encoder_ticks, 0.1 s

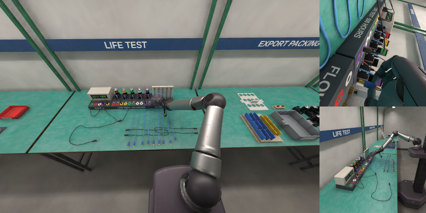R joints 22 73 43 83 -56 -24 -75, 750 177 93, 91 3 -42, 0 100 7, 1, tips 19 35 106, 18 57 107, 7 46 62, -10 44 55, -22 43 50. Torso joints 700. Base. Camera 22 151 785, 67 -2 -74, -3 -100 0
2293,2883,2543,2987,1413,1777,1199,1,19,35,106,18,57,107,7,46,62,-10,44,55,-22,43,50,700,0,0,2048

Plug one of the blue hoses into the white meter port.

2293,2883,2541,2988,1415,1772,1195,0,19,44,102,20,48,102,7,46,62,-10,43,55,-22,42,51,700,0,0,2048
